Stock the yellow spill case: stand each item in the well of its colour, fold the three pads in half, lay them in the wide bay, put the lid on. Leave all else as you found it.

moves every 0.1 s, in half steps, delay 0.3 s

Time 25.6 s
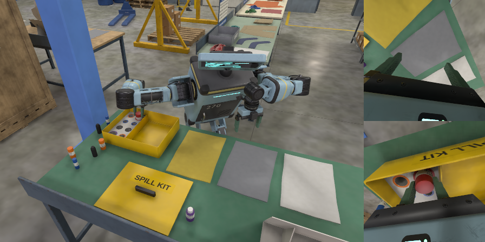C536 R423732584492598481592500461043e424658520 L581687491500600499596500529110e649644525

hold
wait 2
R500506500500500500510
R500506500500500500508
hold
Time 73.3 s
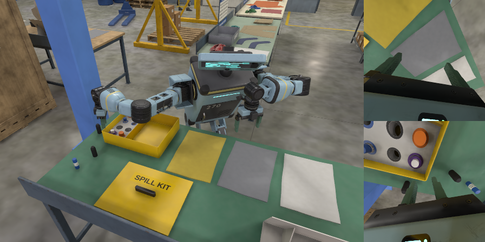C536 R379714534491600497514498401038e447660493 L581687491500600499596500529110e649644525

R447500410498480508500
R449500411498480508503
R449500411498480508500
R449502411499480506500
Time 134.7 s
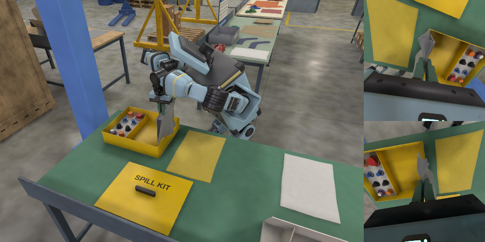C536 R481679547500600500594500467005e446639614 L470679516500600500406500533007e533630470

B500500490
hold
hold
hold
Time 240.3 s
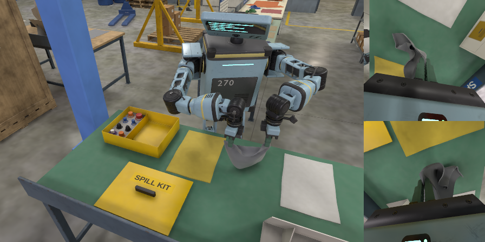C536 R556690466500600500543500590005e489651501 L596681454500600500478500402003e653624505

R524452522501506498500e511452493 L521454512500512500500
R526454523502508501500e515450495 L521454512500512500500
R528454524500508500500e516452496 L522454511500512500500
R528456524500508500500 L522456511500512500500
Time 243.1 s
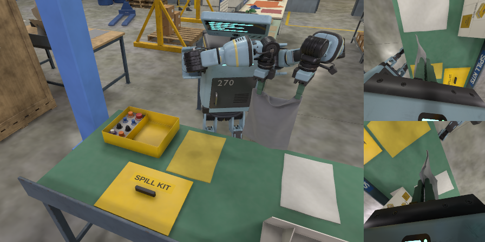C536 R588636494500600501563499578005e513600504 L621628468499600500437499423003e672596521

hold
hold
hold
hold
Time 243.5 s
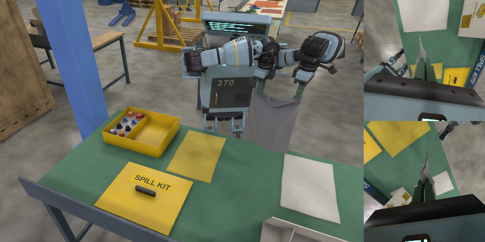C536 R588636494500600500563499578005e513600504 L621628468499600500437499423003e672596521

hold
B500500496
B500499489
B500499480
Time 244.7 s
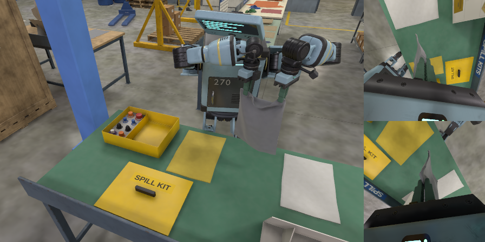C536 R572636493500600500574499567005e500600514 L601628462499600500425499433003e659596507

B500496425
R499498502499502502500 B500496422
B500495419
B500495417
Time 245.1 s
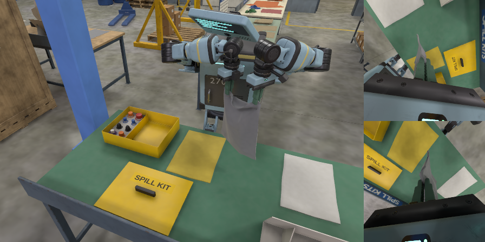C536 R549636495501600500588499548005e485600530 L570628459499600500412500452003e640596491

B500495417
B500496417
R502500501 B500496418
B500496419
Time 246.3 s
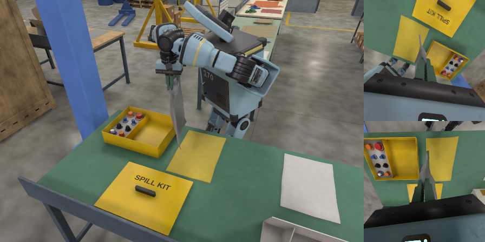C536 R490636533500600500598500479005e464600602 L483628492500600500402500520003e556596471

B500498466
R502500501500500500500 B500499473
R501500498 B501499481
B501499489
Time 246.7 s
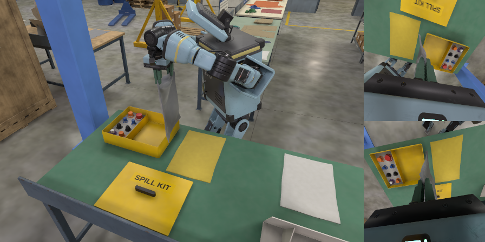C536 R483636545500600500594500467005e467600618 L470628505500600500406500533003e538596475

hold
hold
hold
hold
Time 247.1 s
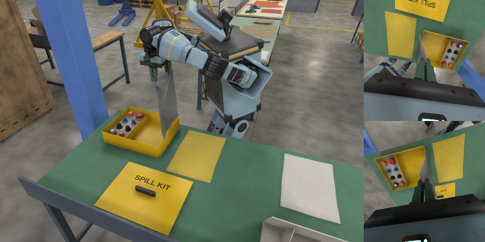C536 R480636550500600500592500461005e468600624 L465628511500600500408499539003e530596477

hold
hold
hold
hold
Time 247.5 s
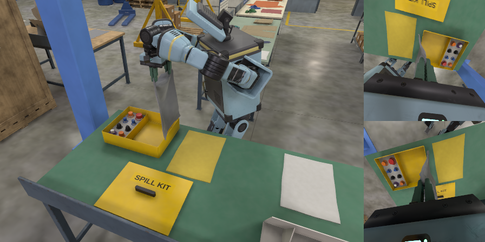C536 R480636550500600500592500461005e468600624 L465628511500600501408499539003e530596477

hold
hold
hold
hold
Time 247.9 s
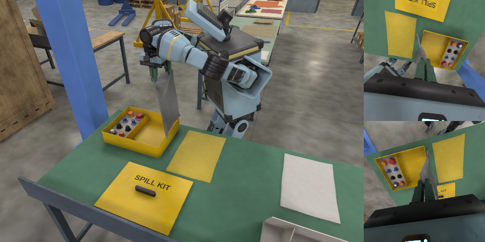C536 R480636550500600500592500461005e468600624 L465628511500600500408499539003e530596477

hold
hold
hold
hold
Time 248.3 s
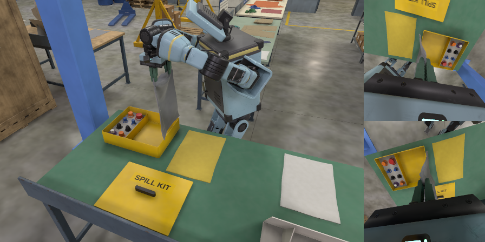C536 R480636550500600500592500461005e468600624 L465628511500600500408499539003e530596477

hold
hold
hold
hold
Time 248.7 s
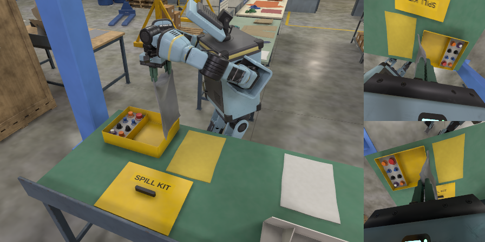C536 R480636550500600500592500461005e468600624 L465628511500600500408499539003e530596477

hold
hold
hold
hold
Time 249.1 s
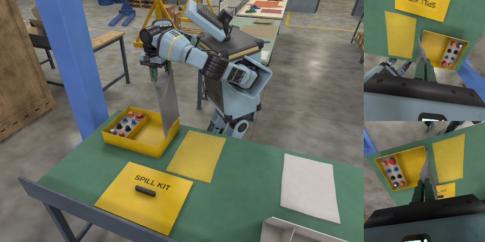C536 R480636550500600500592500461005e468600624 L465628511500600500408499539003e530596477

hold
hold
hold
hold
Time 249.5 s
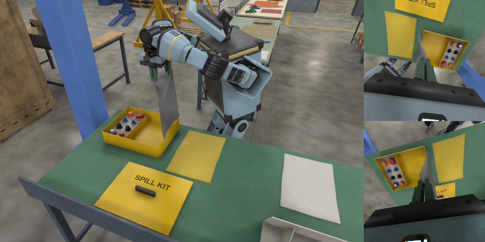C536 R480636550500600500592500461005e468600624 L465628511500600500408499539003e530596477

hold
hold
hold
hold
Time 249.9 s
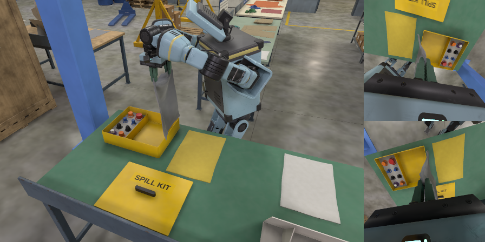C536 R480636550500600500592500461005e468600624 L465628511500600500408499539003e530596477

R495502501 L495500501
R488504504 L488502504
R483506508 L483504508
R478506510 L477504512
R472508511 L471504513
R468510514 L468506514
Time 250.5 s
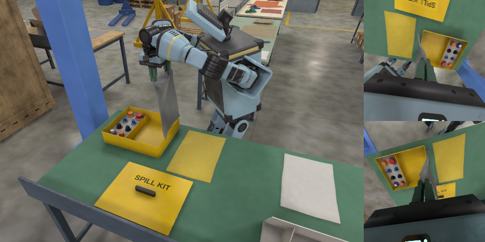C536 R479636550500600500592500461005e468601625 L464628511500600501408499539003e529596478

R467518515 L463510515
R468524514 L463516515
R478536510 L468528514
R487544506 L478538510
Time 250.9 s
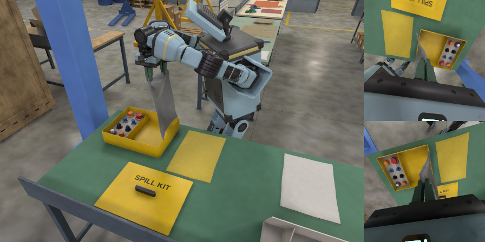C536 R473638553500600500592500461005e466603628 L458629514500600501408500539003e525596483

R493548503 L489546503
R497548501 L497548501
R498548499e492518505 L500550500
R499548502 L499548502
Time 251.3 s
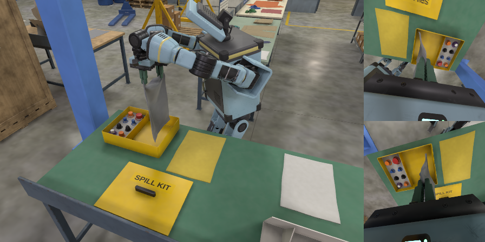C536 R468644555500600500592500461005e463607631 L452634517500600500408500539003e519599487

R499548502 L497548501
R499548502 L497546501
R497548501 L497548501
R496546502 L497548501
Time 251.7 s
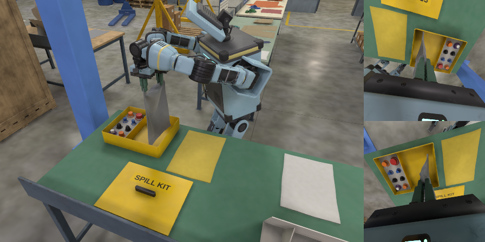C536 R467656555500600500592500461005e461612632 L451646517500600500408500539003e519604485

R496546502 L496546502
R493544503 L495544504
R490542505 L491544504
R487542506e498516508 L488544504
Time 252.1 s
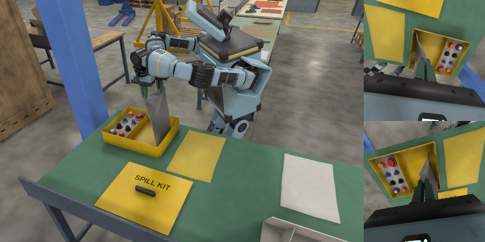C536 R467666555500600500592500461005e460618633 L450656517500600500408500539003e518609483

R481540507 L484540507
R476538509 L480538509
R473540514 L475540511
R471534513 L469536512
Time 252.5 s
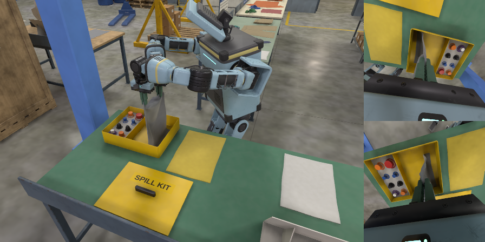C536 R465676556500600500592500461005e459623634 L448666518500600500408500539003e516613483

R468534514 L468536514
R468536514 L470536515
R468536514 L470536515
R468534514 L468534514
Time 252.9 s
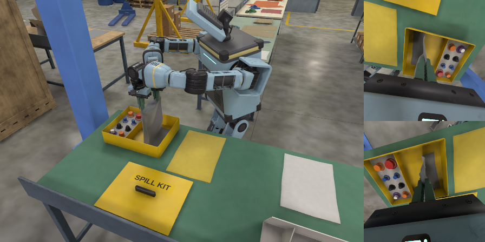C536 R460683558500600500592500461005e458627636 L444673520500600500408500539003e512618487

R470534515 L469536512
R468536514 L469536512
R469536512 L468536514
R471536513e500512504 L468536514
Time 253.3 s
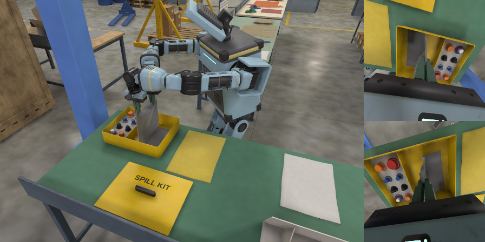C536 R452692561500600500592500461005e457632639 L436682523500600500408500539003e507623495

R471534513 L471536513
R471530513 L472532511
R474530512 L473530509
R478526510 L476526509
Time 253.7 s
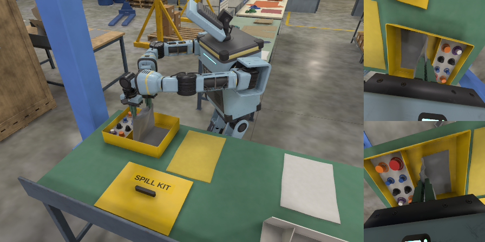C536 R445700564500600500592500461005e457636640 L429690526500600500408500539003e503629504

R481520507 L480522509
R484516507 L484518507
R488514504 L490512505
R492510505 L495508504499500502500
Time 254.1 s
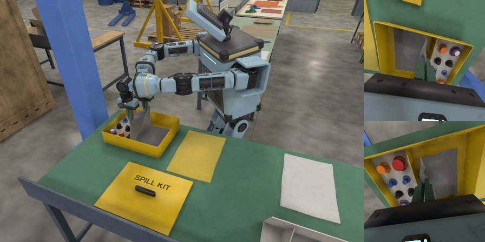C536 R440706567500600500592500461005e457639641 L423696528500600501408500539003e499636517

Le501506514
hold
hold
hold
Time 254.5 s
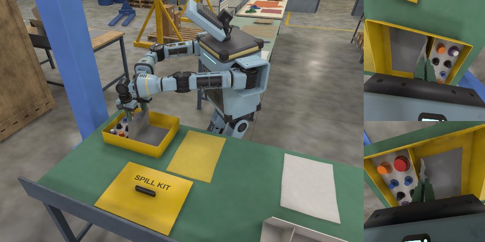C536 R437709568500600500592500461005e457641641 L421699529499600500408499539003e499640530

hold
hold
hold
hold
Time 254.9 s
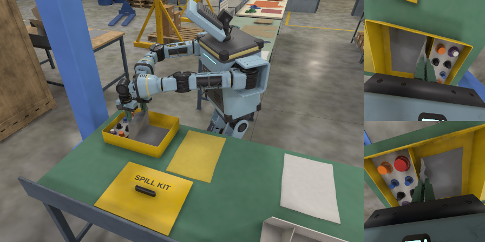C536 R437709568500600500592500461005e457641642 L421699529499600500408499539003e499640531

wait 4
R504504498502498501500 L502502497500502500500e499494462
R508508495502496501500 L508506495500504500500e501488428
R514512492500494500500 L512510491500506500500e505488426
R519514493500492500500 L518514490502506501500
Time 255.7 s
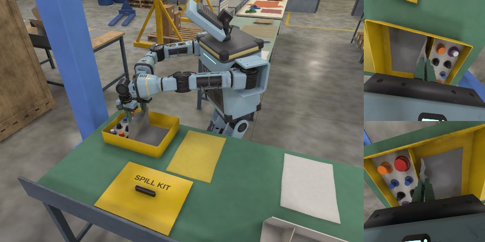C536 R437709568500600500592500461005e457641642 L421699529499600500408499538003e499640531

R520518494500490500500 L521514489502506501500
R521518492500490500500 L523516488501508498500
R522520490501488498500 L527520486501510498500
R522518490500488500500 L528522484500510500500
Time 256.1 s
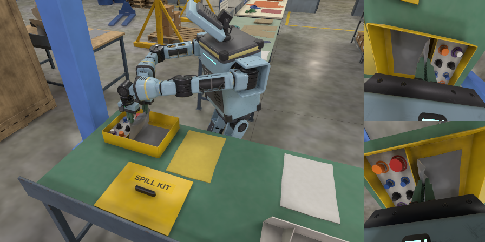C536 R440712566500600500594500466005e457642640 L424702527499600500409499542003e500638516

R521518489500488500500 L528520484500510500500
R520518491498488499500 L527520486500512500500
R519520493498488499500 L528522484498512499500
R520520494500488500500 L528524484498510499500
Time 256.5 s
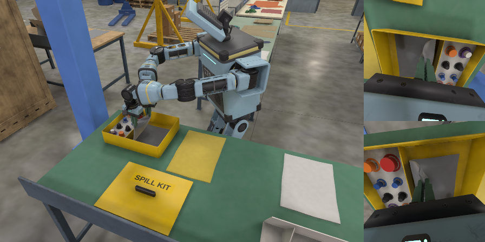C536 R444715565500600500596500474005e458644639 L429706525499600500412499547003e502637504

R521518492500490500500e503502488 L525524485501510498500
R520518491500490500500 L525524485501510498500
R516518493500488500500 L525524485500512500500
R515520495501488498500 L524528487500512500500
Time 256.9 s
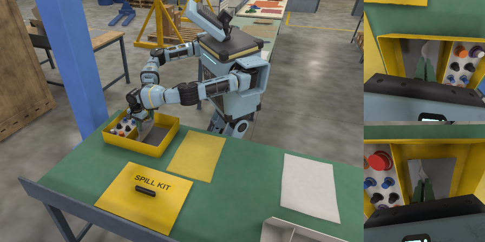C536 R448720563500600500598500482005e458647638 L435711522499600500416500554003e506638496

R515518495500488500500 L522526487500512500500
R515518495500488500500 L523528486500512500500
R514518492500488500500 L523530486500512500500
R511518493500488500500 L522530487500510500500
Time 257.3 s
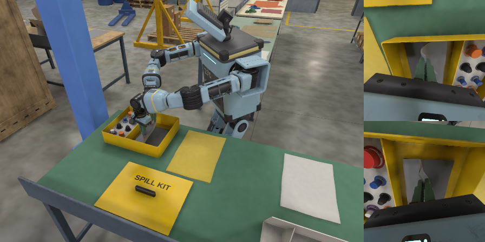C536 R452724561500600500600500490005e459648635 L441716519500600500421500561003e509640490

R512518496500488500500 L519528488500510500500
R512516496500488500500 L520530486500512500500
R512516496500488500500 L519530488499514502500
R509514496500490500500 L518526490499514502500
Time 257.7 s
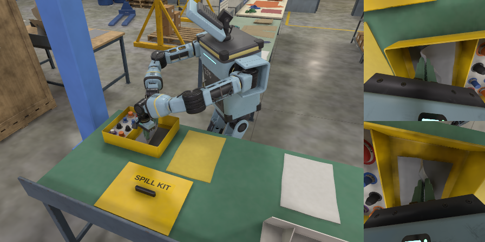C536 R455728559500600500600500500005e460650634 L446723515500600500427500568003e511642486

R508514498500490500500 L512522491500512500500
R508514498500488500500 L511520493498510499500
R508514498500490500500 L511522493498506499500
R508516498502492501500 L510522492500504500500
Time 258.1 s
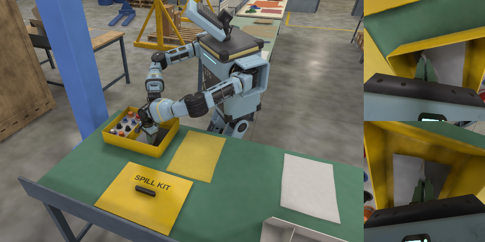C536 R458731558500600500600500508005e460652632 L450729513499600500434499575003e514645483

R508518498502492501500 L509522494500506500500
R509518496500492500500 L509522494
R507518497500492500500 L508524495499506502500
R505518499500492500500 L505522496500506500500
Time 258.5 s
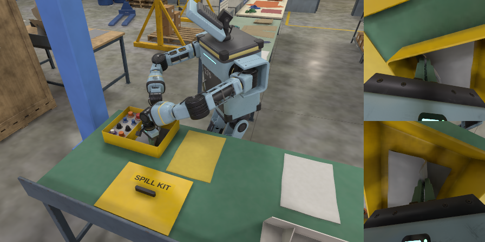C536 R459735558500600500599500515005e461654631 L452734512500600500437500578003e515647482

R505514499501494498500 L503516495498504499500
R504510500501496498500 L502510497498504499500
R502506501 L501508498
hold
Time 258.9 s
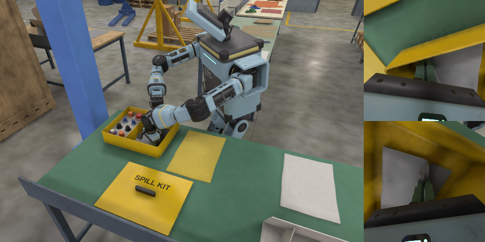C536 R461739557500600500598500521005e462656630 L454739511500600501441500581003e516650481

hold
hold
R499500502502498501531 L501502498499500502519
hold
R500500500500500500500
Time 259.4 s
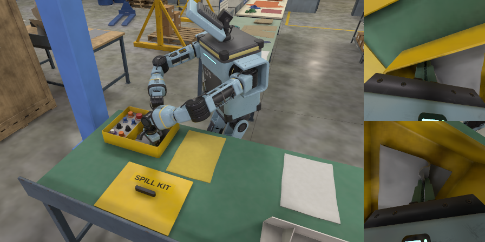C536 R461740557501600500598500522005e462657629 L454740511500600500442500581003e516650482

hold
hold
hold
hold
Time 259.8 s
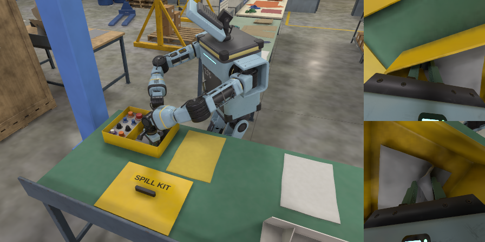C536 R461740557500600500598500522036e462657629 L454740510499600500442500581022e516650481

hold
R504500500 L502494501
R509500501 L504486500
R514500504 L505476499
R519502504e497494501 L508468498
R520502502 L507460497
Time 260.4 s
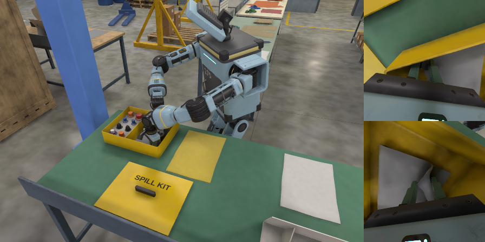C536 R462740557500600500598500522036e462657629 L454739511499600500442500581022e516650481

R521500501 L505456499
R521502504 L501448498
R523502505 L500444500e502464492
R522502502 L500444500e502464492
